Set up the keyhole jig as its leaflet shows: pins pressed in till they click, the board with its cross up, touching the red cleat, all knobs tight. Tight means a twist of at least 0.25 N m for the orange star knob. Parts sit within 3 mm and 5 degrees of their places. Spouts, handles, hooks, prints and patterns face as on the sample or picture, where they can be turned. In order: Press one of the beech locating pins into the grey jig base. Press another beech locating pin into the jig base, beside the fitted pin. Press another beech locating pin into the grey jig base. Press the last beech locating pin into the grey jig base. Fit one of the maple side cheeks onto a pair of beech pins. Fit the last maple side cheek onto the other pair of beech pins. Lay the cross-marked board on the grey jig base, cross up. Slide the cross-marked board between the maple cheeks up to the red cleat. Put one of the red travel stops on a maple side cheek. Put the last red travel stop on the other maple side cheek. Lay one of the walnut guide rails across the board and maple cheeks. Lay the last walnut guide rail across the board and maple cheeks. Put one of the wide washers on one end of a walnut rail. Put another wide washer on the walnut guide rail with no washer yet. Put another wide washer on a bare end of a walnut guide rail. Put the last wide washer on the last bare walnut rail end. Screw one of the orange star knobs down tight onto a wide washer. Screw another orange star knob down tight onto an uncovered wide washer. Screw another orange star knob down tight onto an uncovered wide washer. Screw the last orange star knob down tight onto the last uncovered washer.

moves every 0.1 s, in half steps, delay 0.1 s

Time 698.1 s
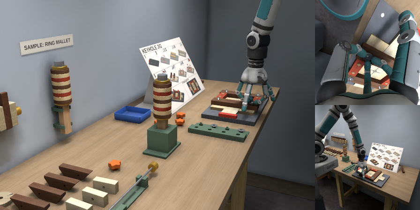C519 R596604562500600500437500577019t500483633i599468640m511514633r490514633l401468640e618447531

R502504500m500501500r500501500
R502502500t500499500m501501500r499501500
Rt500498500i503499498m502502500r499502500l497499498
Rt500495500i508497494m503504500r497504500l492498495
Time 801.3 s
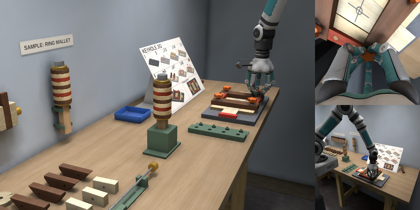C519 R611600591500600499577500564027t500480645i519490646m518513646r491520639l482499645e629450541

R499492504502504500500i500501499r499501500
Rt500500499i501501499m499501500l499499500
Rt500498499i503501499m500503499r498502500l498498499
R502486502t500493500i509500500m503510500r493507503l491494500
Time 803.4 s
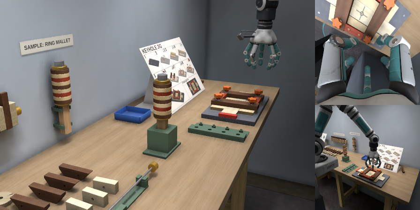C519 R611570591500600500578500563081t500453647i546485647m528538647r471541646l455486647e636437522

Rr501498500
done
